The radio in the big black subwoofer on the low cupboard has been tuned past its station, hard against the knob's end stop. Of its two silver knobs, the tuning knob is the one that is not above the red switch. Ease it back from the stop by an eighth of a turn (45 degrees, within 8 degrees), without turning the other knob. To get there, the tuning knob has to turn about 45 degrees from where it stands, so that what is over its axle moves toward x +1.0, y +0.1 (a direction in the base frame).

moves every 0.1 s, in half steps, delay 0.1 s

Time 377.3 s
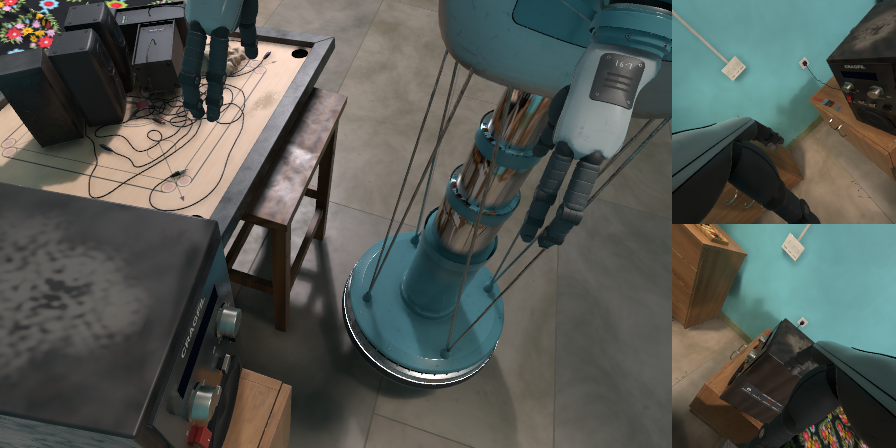C553 R478585363500600500470500405096t515488623i521606624m504606625e480545459 L558584327500600500529500596096t515512623i521394624m504394625e626523311

hold
R500506500e506514498 L500506500e508534503
R500520500e514540497 L498520501e518594512
R500538500e519564495 L500538500e522640524
R500546500e519572495 L501548497e520654535
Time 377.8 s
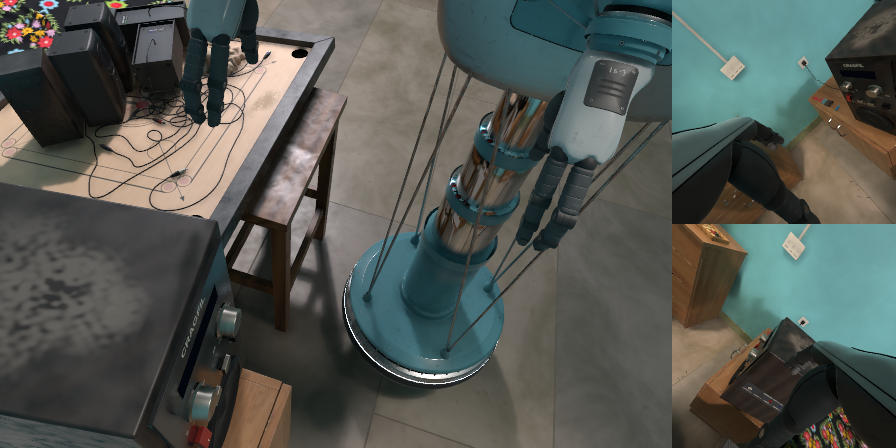C553 R478588363500600500470500405096t515488623i521606624m504606625e481548458 L558587327500600500530500596096t515512623i521394624m504394625e627531312

R500548500e517568495 L499548498e514648542
R500540500e513562495 L500540500e507636546
R500524500e510546494 L501526502e503612552
Re509524496 Le501574547
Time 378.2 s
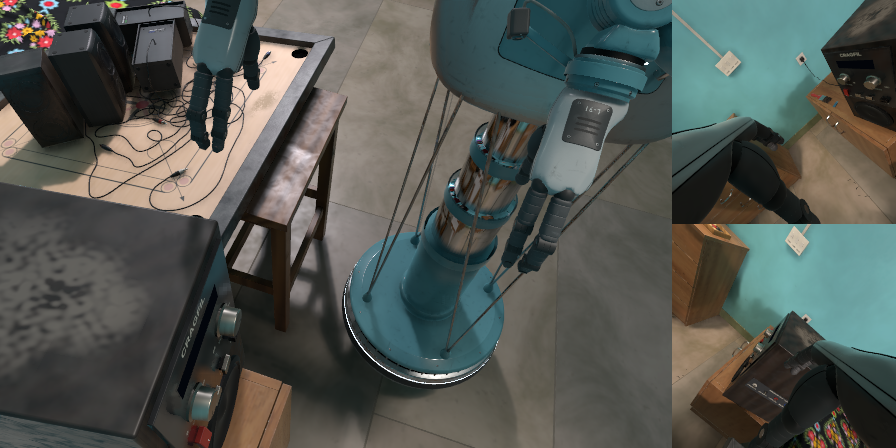C553 R478598363500600500470500405096t515488623i521606624m504606625e485563457 L558596327500600500529500596096t515512623i521394624m504394625e630562321

L500500500
hold
hold
hold
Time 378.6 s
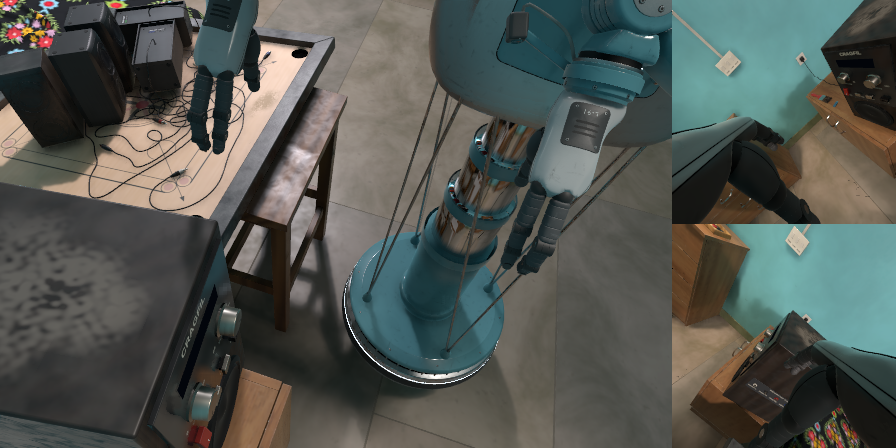C553 R478598363500600500470500405096t515488623i521606624m504606625e486566457 L558596327500600500529500596096t515512623i521394624m504394625e631571327

R513520499504500509500t500502501i500498501m500498500
R528538495506498521500t500507501i500493501m500492500
R539554491508498531500t500511501i500489501m500488500
R544562487508496536500t500512500i500487500m500488500
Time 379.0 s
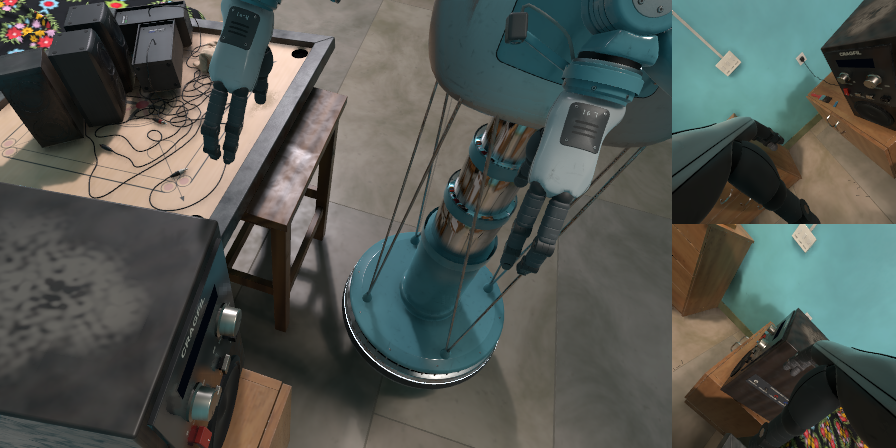C553 R481603362490599503471500404093t515493624i521600626m504601625e487567456 L558596327500600500529500596096t515512623i521394624m504394625e631571326

R545566483508496538500t500512500i500489500m500488500
R544566481509496539500t500512500i500489500m500488500
R541566478509498539500t500511500i500494500m500496500
R539564474509498539500t500502500i500499500m500499500
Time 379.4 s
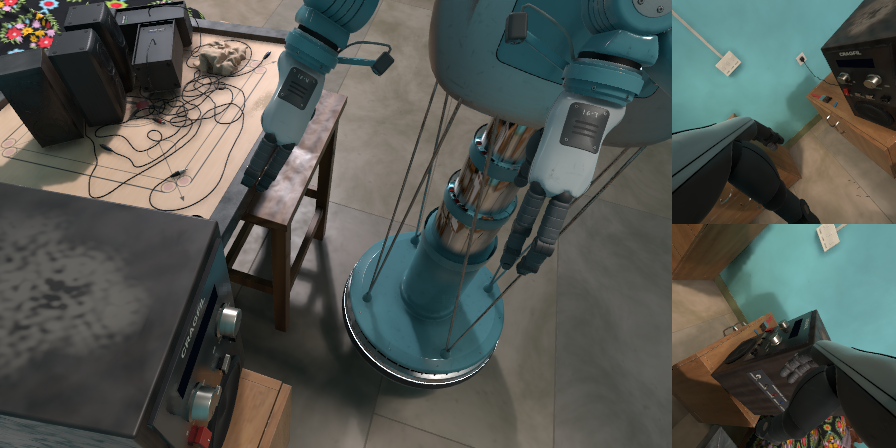C553 R489616359463593508473498404062t515508624i521585626m504586625e494577450 L558596327500600500529500596096t515512623i521394624m504394625e631571326

R535562469509496539500t500503500i500498500m500498500
R532560466509496539500t501515498i500489499m500493499
R529558463509496539500t499500500i500499500m500498500
R525554460509496539500t500496500
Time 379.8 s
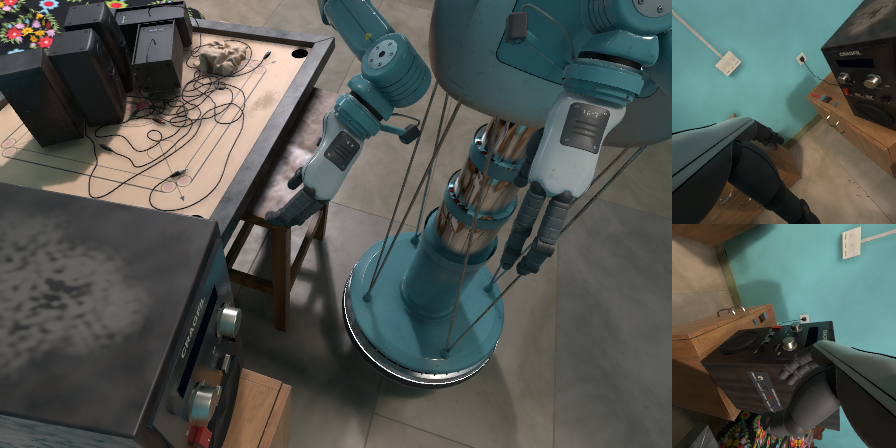C553 R495629353439578513476497403047t516518624i521578625m504582625e507588441 L558596327500600500529500596096t515512623i521394624m504394625e631571326

R521548455508496538500i500505500m500502500
R517544450510496537500
R513538446510496537500
R507534441509496539500
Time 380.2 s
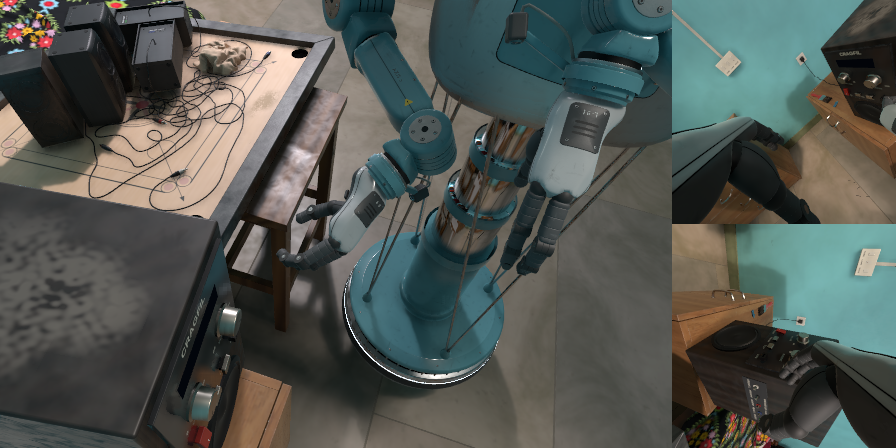C553 R499638343419557516479497402057t515511624i521583625m504583625e517594428 L558596327500600500529500596096t515512623i521394624m504394625e631571326

R501526437509496539500
R497520432510496537500
R493512428510496537500
R488504425510498537500
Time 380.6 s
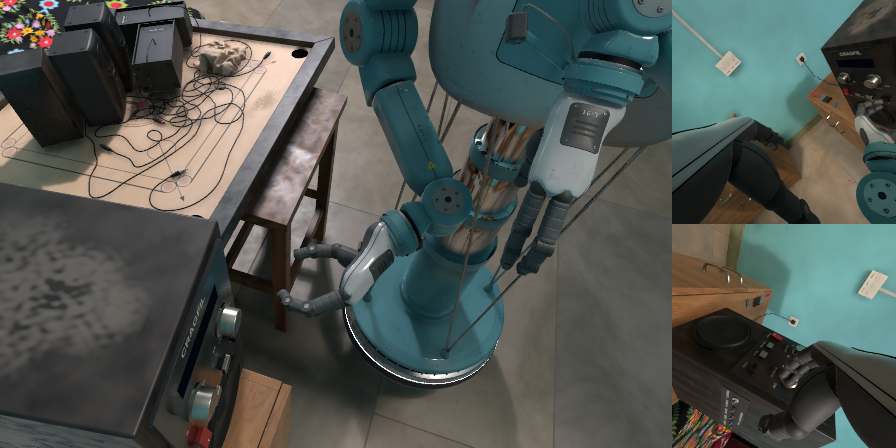C553 R499642329406531516482498402057t515511624i521583625m504583625e524596410 L558596327500600500529500596096t515512623i521394624m504394625e631571326

R483494425509498535500
R483490429507496529500e519466396
R484488442507496523500e514462411
R484488459505498517500e515466428
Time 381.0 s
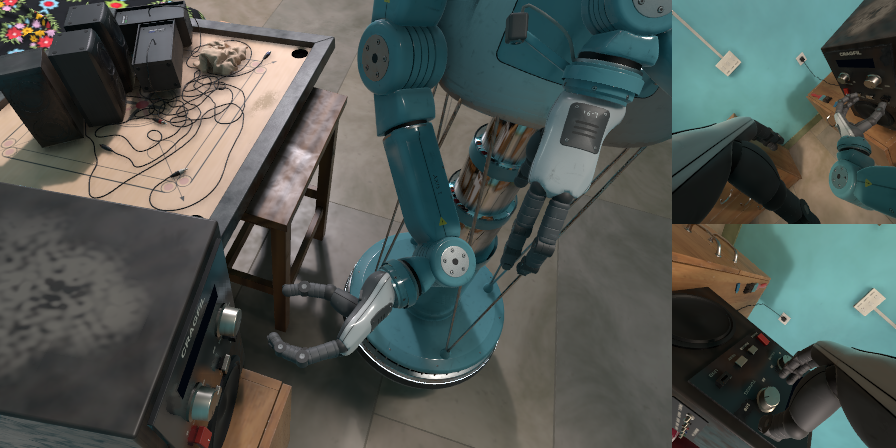C553 R496639312401504515485499401057t515511624i521583625m504583625e531589383 L558596327500600500529500596096t515512623i521394624m504394625e631571326

R489494478
R495498493
R500500500502500499500
hold
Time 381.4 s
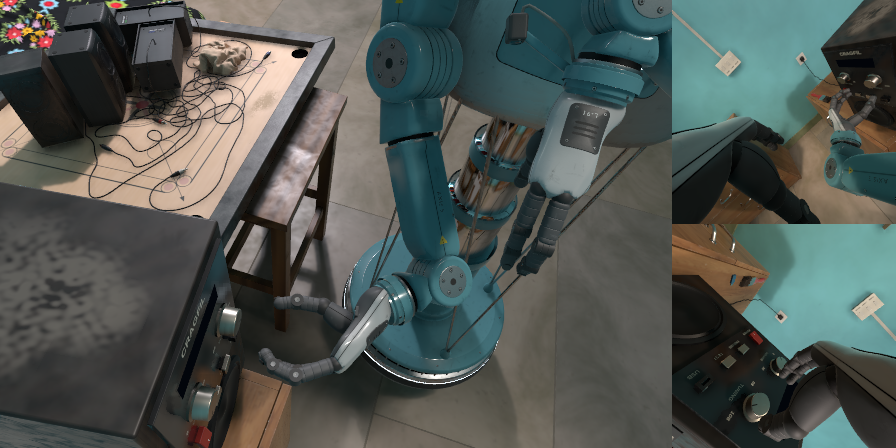C553 R494637310401500515485500401057t515511624i521583625m504583625e532586378 L558596327500600500529500596096t515512623i521394624m504394625e631571326

hold
R474502504t500506500i500495500m500495500
R450502509e459504512
R442502512t500506500i500495500m500495500e454504514
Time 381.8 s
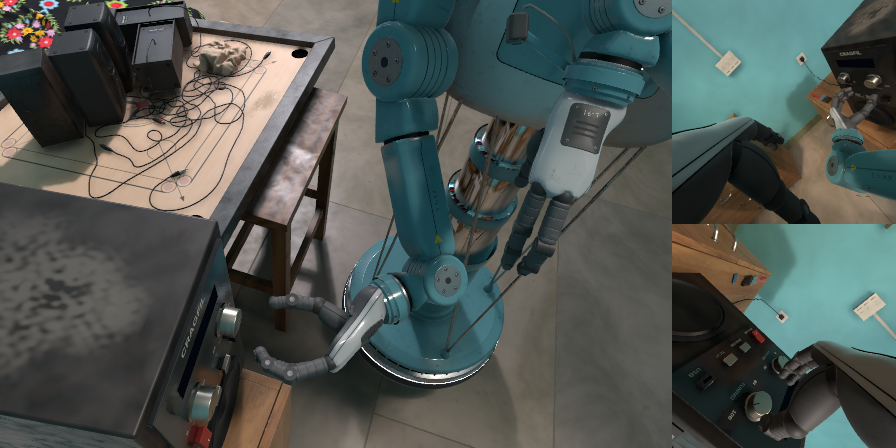C553 R491638310401500515485500401052t515514624i521580625m504581625e531587379 L558596327500600500529500596096t515512623i521394624m504394625e631571326

R454500507t500504500i500495500m500496500e464502512
R468500506t500504500i500495500m500496500e476504509
R478500504i500495500m500496500e485502506
R486502503t500503500i500495500m500496500e493502503
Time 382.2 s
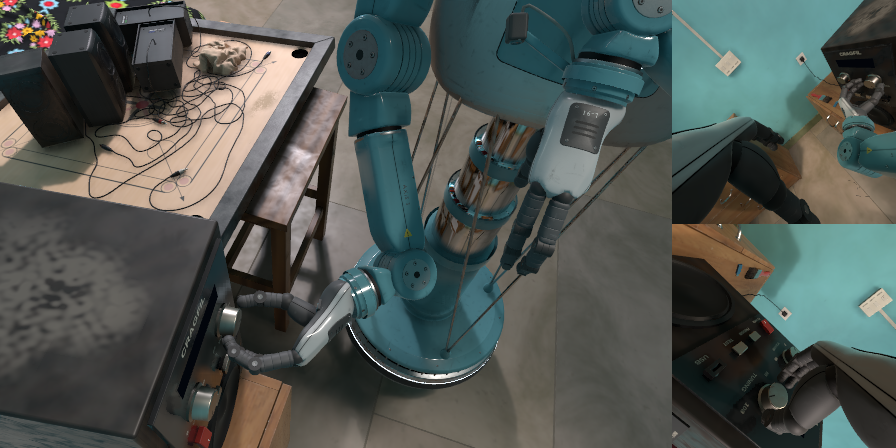C553 R482638312401500515485500401041t515519624i521574625m504575625e523587381 L558596327500600500529500596096t515512623i521394624m504394625e631571326

R494500500t500503500i500496500m500496500e496502500
R498500501t500504500i500495500m500496500
Ri500501500m500496500
Rt500499500m500496500
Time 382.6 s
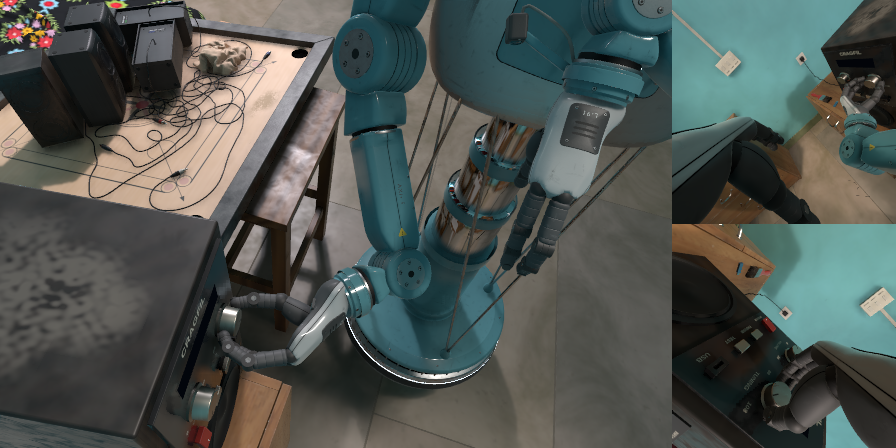C553 R481638312401500515485500401034t516522624i521571626m504571625e522588382 L558596327500600500529500596096t515512623i521394624m504394625e631571326

R498500501t499500500i500498500m500501500
Rt500507499i500492499m500499500
Rt501514497i500489498m500496499
Rt501512498i500492498m500496499
R500500500506500500500t501513497i499491498m500496499
R500500500518500497500
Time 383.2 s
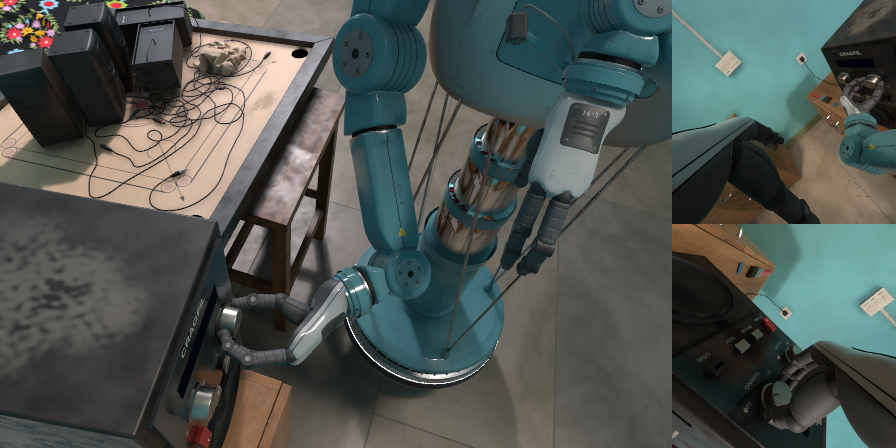C553 R481638312401500515485500401031t515524624i522570625m504569625e522588382 L558596327500600500529500596096t515512623i521394624m504394625e631571326

R498500501534500493500
R498500501548500492500t500512497
R498500501557500491500
R500500500558500490500t500514497i500489498
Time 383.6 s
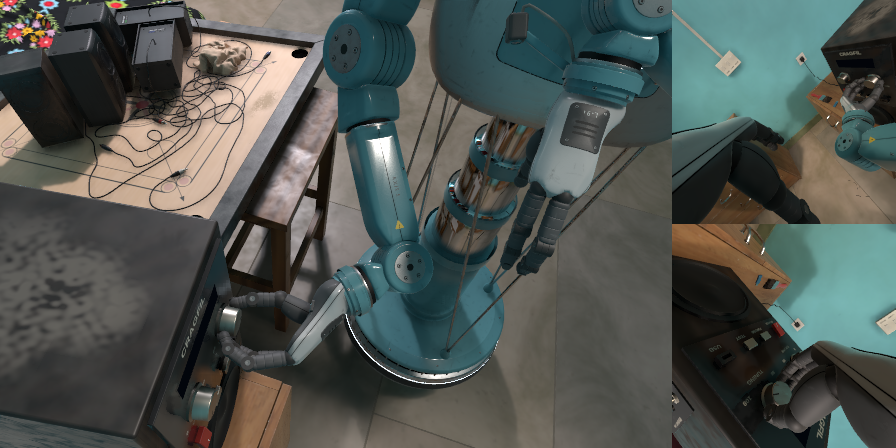C553 R481638312401500515486523404031t516524624i521570625m504569625e518588385 L558596327500600500529500596096t515512623i521394624m504394625e631571326

R500500500555500491500t500512498i500491498
R500502500551500493500
R500500500543500494500t500512497
R498500501532500494500
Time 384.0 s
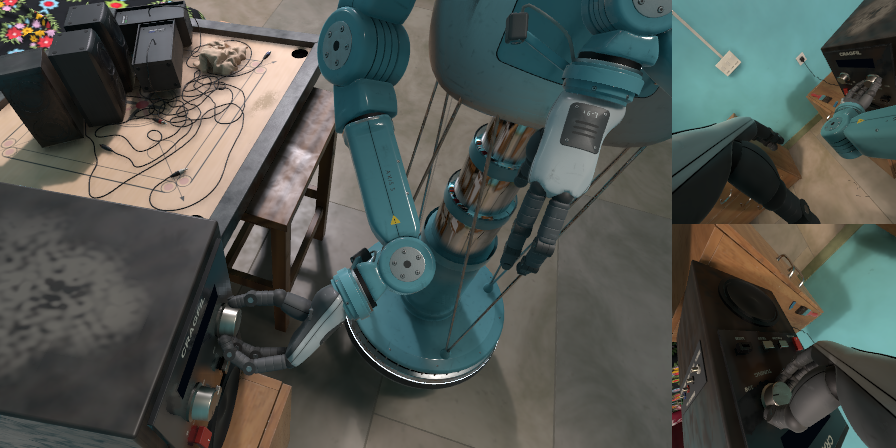C553 R481638312401500515488559420031t515523624i521569625m504569625e517588384 L558596327500600500529500596096t515512623i521394624m504394625e631571326

R500500500520500496500
hold
hold
hold
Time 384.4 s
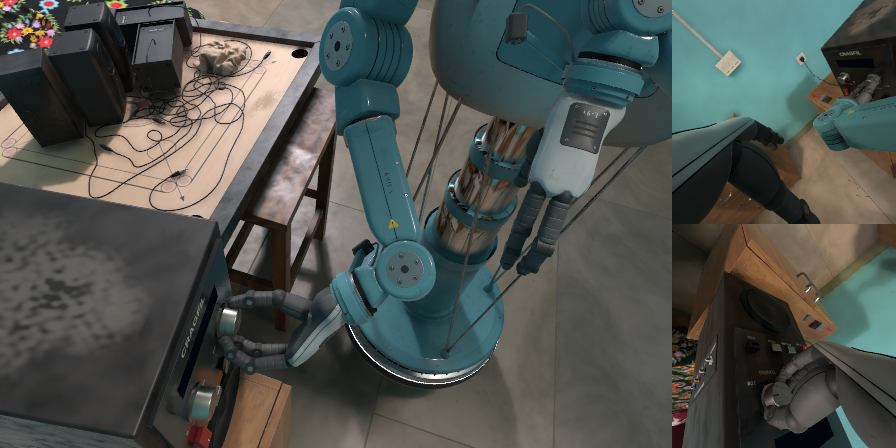C553 R481638312401500515490571431031t515523624i521569625m504569625e517587382 L558596327500600500529500596096t515512623i521394624m504394625e631571326

Rt500507499i500496499m500499499
R502500499t500499500i500499500m500499500
R504500499i500501500m500501500
R508500499t500499500i500502500m500502500
R525500497t500498500i500502500m500503500
R543502494t500497500i500503500m500503500
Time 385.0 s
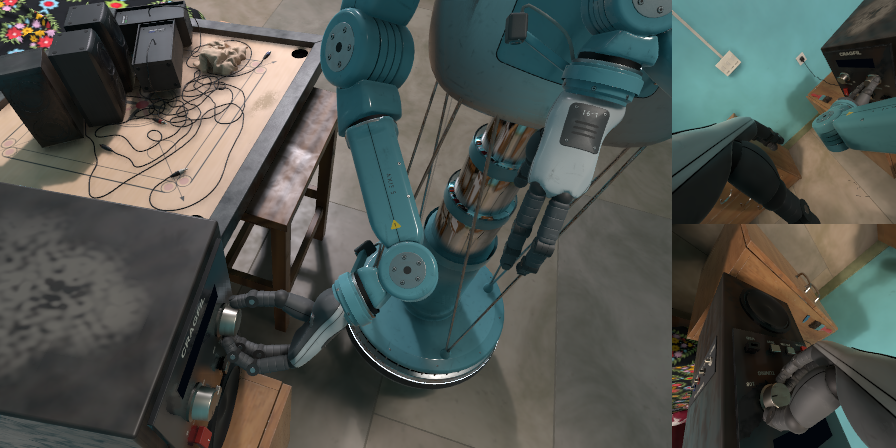C553 R482638312401500515490571430034t515521624i521571626m504570625e518587382 L558596327500600500529500596096t515512623i521394624m504394625e631571326

R565510496494494500500t500492500i500509500m500509500
R584518500487488501500t500491500i500511500m500511500
R595528506482482503500
R594532510479478502500t500496500
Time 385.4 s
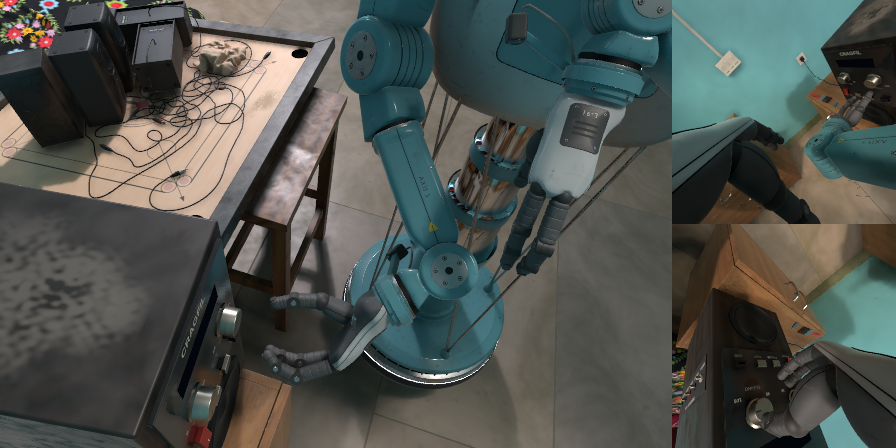C553 R497640311400500509493567426052t515513624i522581626m504581625e524588382 L558596327500600500529500596096t515512623i521394624m504394625e631571326

R573528510481482501500
R543518507487488501500
R518508502
hold
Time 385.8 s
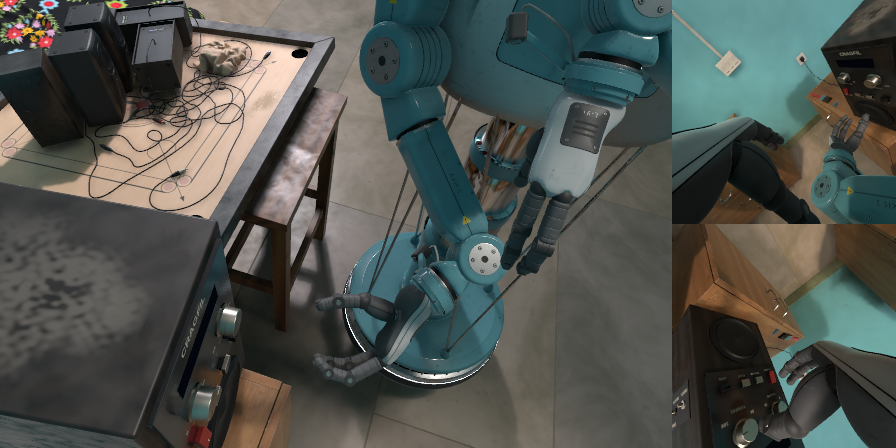C553 R510645313400500498502558418057t515511624i522583626m504583625e531590386 L558596327500600500529500596096t515512623i521394624m504394625e631571326

hold
R500500500
hold
hold
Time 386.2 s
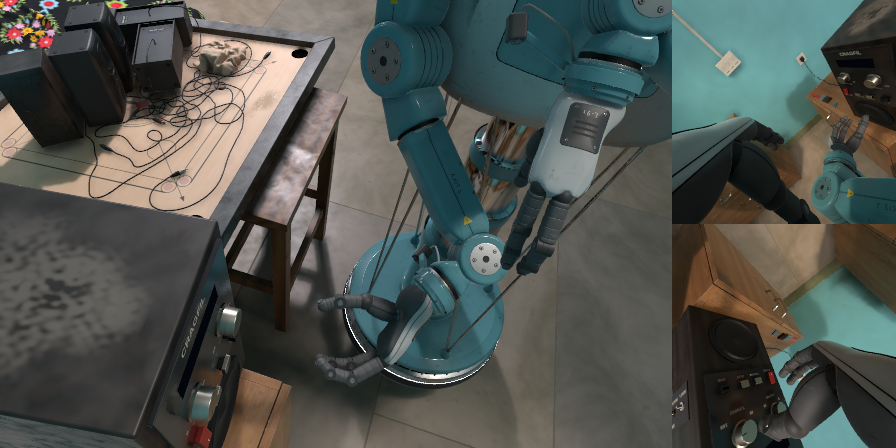C553 R510645312400500498502558418057t515511624i522583626m504583625e531590385 L558596327500600500529500596096t515512623i521394624m504394625e631571326

hold
hold
hold
hold
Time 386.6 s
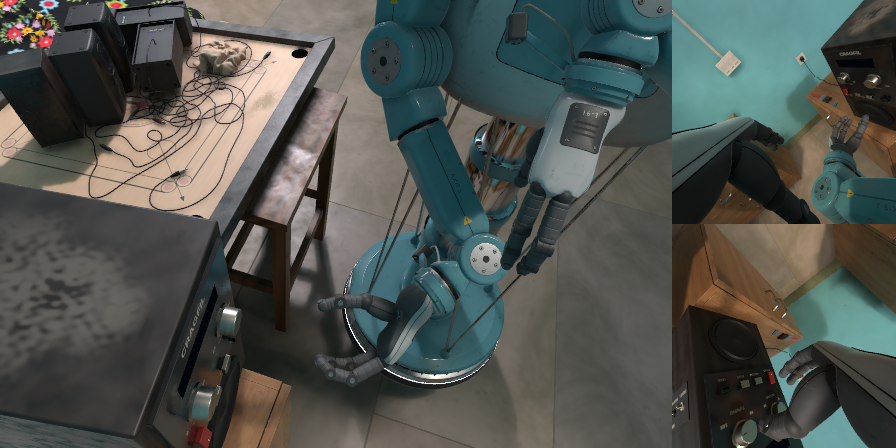C553 R510645312400500498502558418057t515511624i522583626m504583625e531590385 L558596327500600500529500596096t515512623i521394624m504394625e631571326

done
